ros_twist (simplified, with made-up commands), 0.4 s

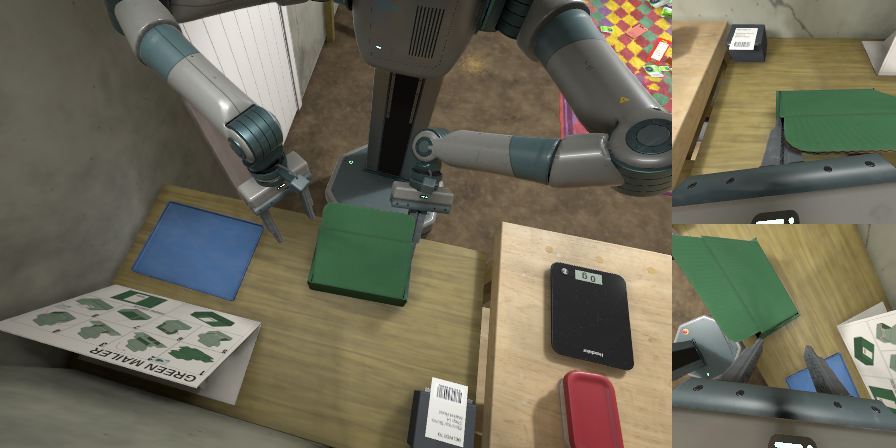R 633 -112 212, 11 15 -98, 85 -53 2, 76. L 577 148 114, 65 7 -75, 22 -97 9, 2. Base. Camera 897 99 896, -39 -16 -91, -32 95 -3

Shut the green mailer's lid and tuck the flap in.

right_twist: {linear: {x: 0.047, y: 0.079, z: 0.031}, angular: {x: -0.21, y: 0.46, z: 1.01}}
right_gripper: {position: 0.090}
left_twist: {linear: {x: 0.000, y: 0.000, z: 0.000}, angular: {x: 0.00, y: 0.00, z: 0.00}}
left_gripper: {position: 0.003}
cmd_vel: {linear: {x: 0.000, y: 0.000}, angular: {z: 0.000}}
